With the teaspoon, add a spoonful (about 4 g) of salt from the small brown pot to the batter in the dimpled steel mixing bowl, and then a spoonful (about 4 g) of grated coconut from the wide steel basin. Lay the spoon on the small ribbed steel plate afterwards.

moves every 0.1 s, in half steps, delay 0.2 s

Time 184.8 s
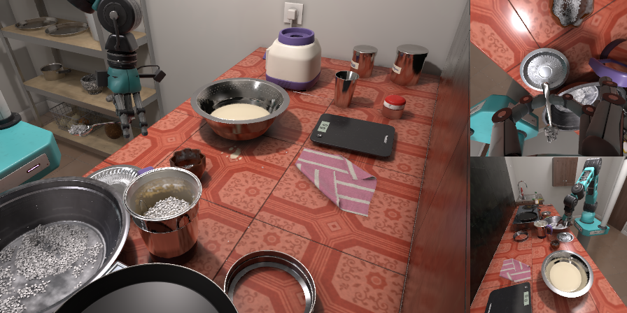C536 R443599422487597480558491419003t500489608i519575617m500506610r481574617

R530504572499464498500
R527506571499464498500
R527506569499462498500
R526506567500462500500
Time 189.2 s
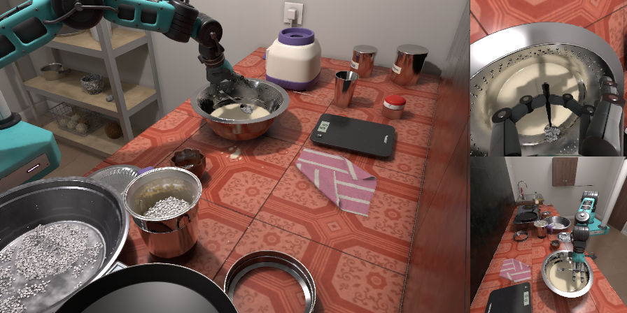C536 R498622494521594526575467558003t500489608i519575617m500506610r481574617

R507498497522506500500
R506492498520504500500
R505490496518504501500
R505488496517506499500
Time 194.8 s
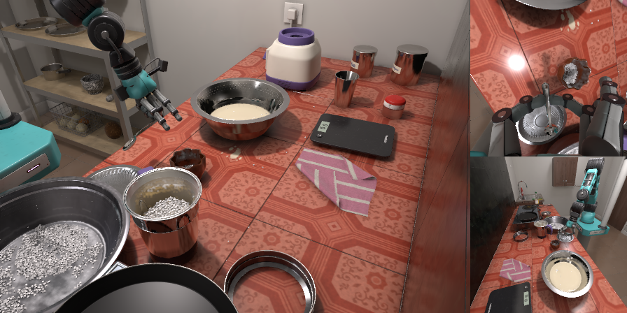C536 R454609435529595494568475431003t500489609i519575617m500506610r481574617

R462554460488508518500
R473554472489504515500
R480556478489504515500
R483556481488504514500
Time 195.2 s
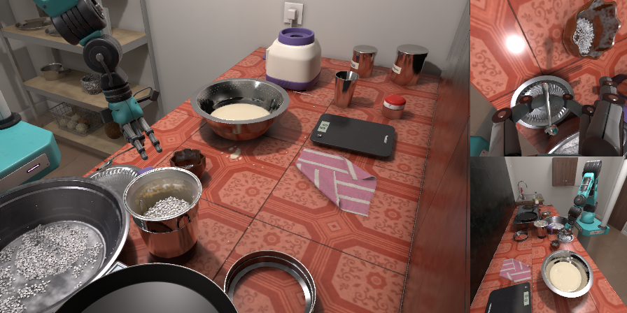C536 R443621425515598484566479428003t500489609i519575617m500506610r481574617

R482552484488502514500
R485548485490502513500
R488540488491502510500
R492532490492502508500m500494496
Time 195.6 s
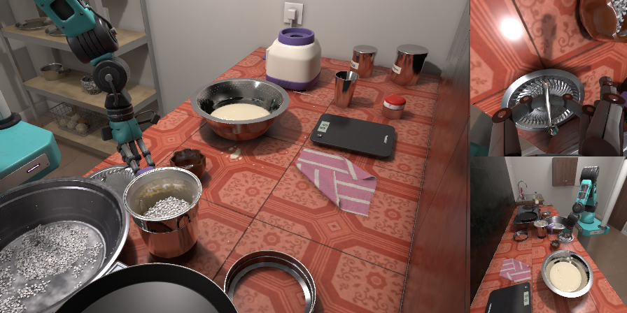C536 R439632420504597476566480428003t500489609i519575617m500506610r481574617

R493524494494500507500
R496518495495500504500
R497510497
R499506498499500503500
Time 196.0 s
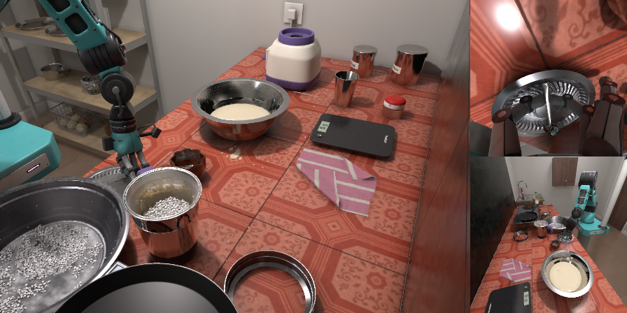C536 R437639418498596471567480429003t500489609i519575617m500506610r481574617

R500504500
hold
Rt500505497i500499501m500493496r500499501
Ri500497502m500492495r500498502
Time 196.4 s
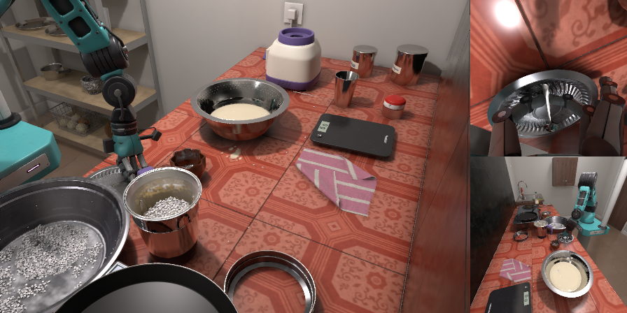C536 R437640418497595470567480429003t500489608i519575617m500507610r481574617

Rt500506496i500495503m500491494r500496502
Rr500495503
Rt500503498i500499500m500495497r500499501
Rt500499500i500503498m500500501r500503498
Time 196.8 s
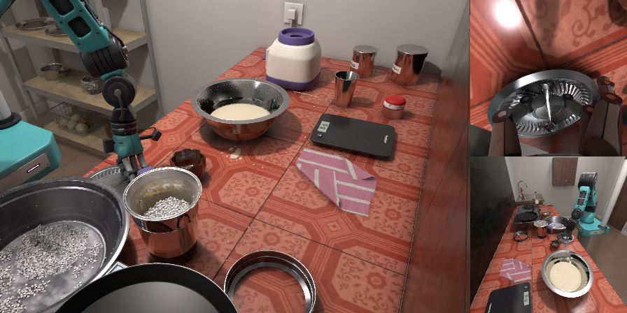C536 R437640418497595470567480429003t500489608i519572619m500507610r481572619

Rm500501500
hold
Rt500498500i500503499m500503500r500503498
Rt500495500i500507496m500507500r500507496
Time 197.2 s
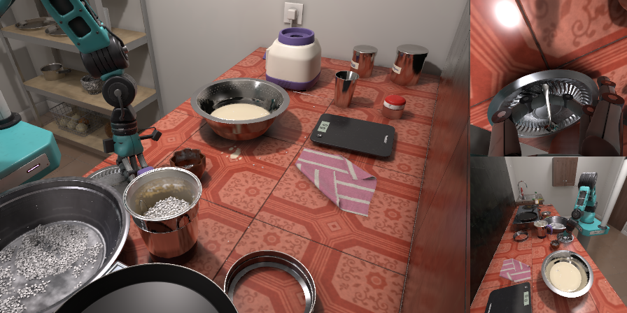C536 R437640418497595470567480429003t500489608i519573618m500507610r481573618

Ri500509494r500508495
Rm500505499r500508494
Ri500505496r500506495
Rt500500499i500504497
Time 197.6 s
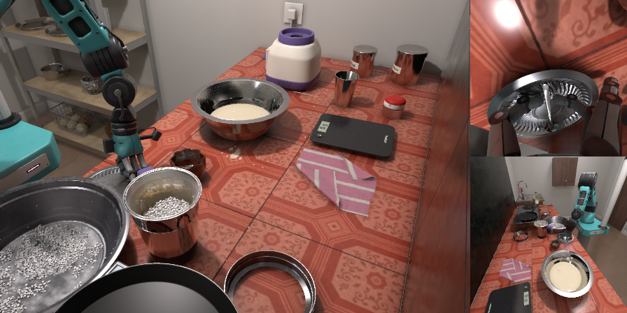C536 R437640418497595470567480429013t500485608i519581613m500513610r481580614

R500496500i500503497
R500490500r500502498
R501476502t500499500i500503497m500501500
R503460503r500501499
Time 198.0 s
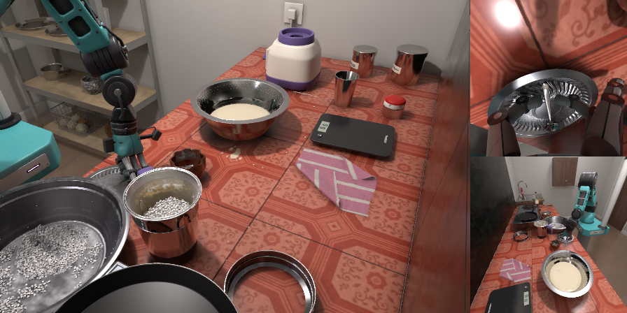C536 R437639418497595470567480429015t500484607i519584611m500514609r481585609

R509444507t500496500i500503497m500504500
R514434514t500497500i500503497m500502500
R517426521t500497500m500503500
R523424523t500497500m500503500
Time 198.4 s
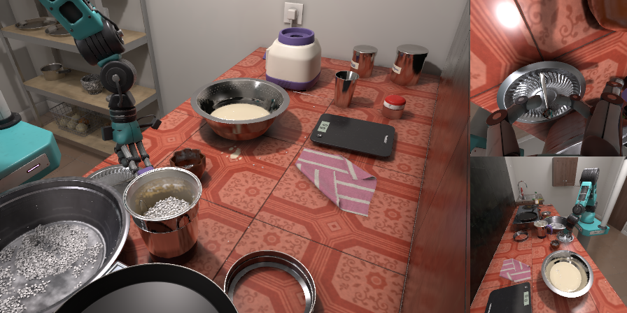C536 R439630419497595470567480429019t500483607i519584611m500516609r481586608

R521438519m500503500
R515458515t500494501m500506500
R508478510t500491502m500508500
Rt500490501m500509500
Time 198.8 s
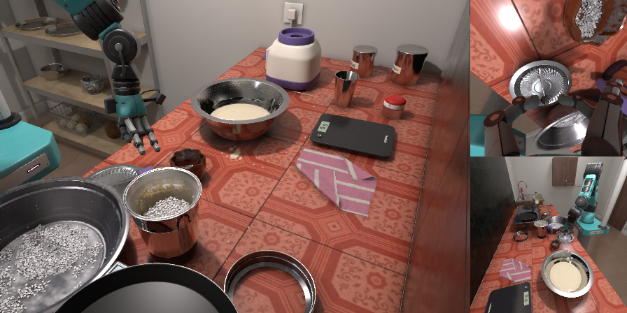C536 R443616423497595470567480429025t500480607i519583611m500519609r481586608

hold
R500500500
hold
hold
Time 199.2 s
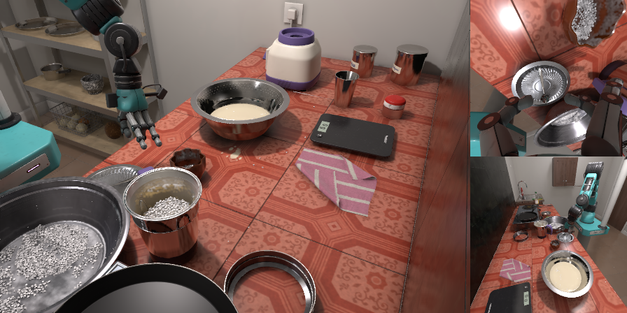C536 R444614424497595470567480429042t500471608i519583611m500528609r481586608

hold
hold
hold
hold
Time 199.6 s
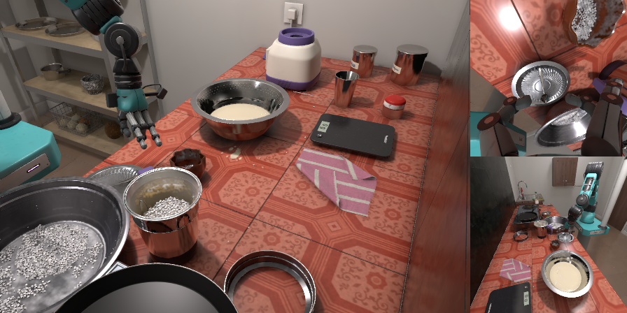C536 R444614424497595470567480429045t500469608i519583611m500529609r481586608

hold
hold
hold
hold
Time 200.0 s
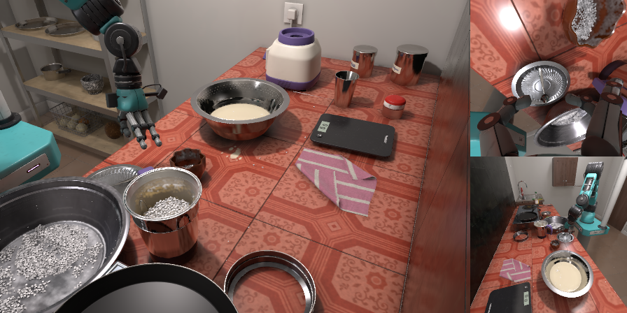C536 R444614424497595470567480429045t500469608i519583611m500529609r481586608

hold
hold
hold
hold
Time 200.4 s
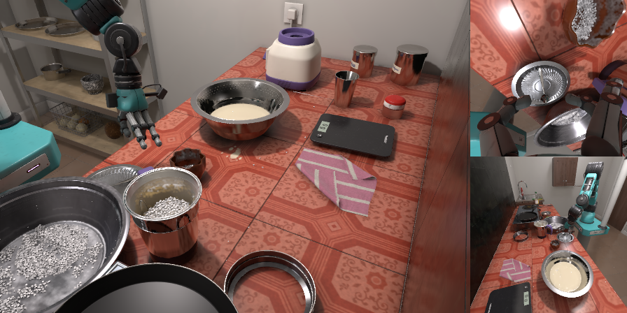C536 R444614424497595470567480429045t500469608i519583611m500529609r481586608

hold
hold
hold
hold
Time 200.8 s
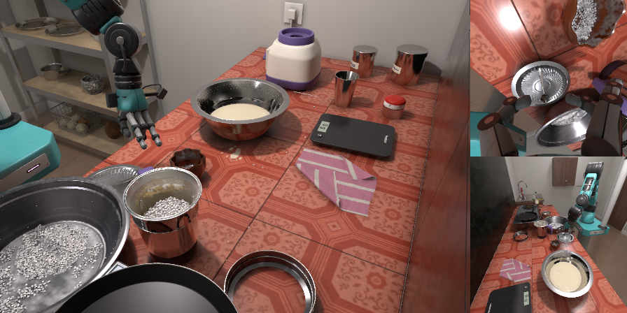C536 R444614424497595470567480429045t500469608i519583611m500529609r481586608

hold
hold
hold
hold
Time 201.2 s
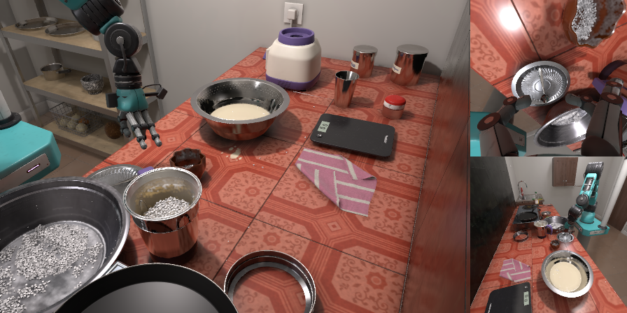C536 R444614424497595470567480429045t500469608i519583611m500529609r481586608

hold
hold
hold
hold
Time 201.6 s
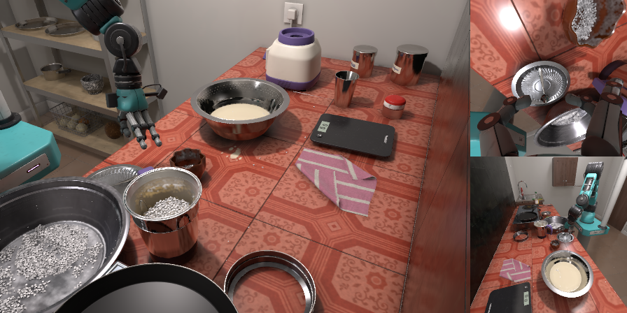C536 R444614424497595470567480429045t500469608i519583611m500529609r481586608

hold
hold
Ri500503497
Rt500496505i500499500m500505505r500496503
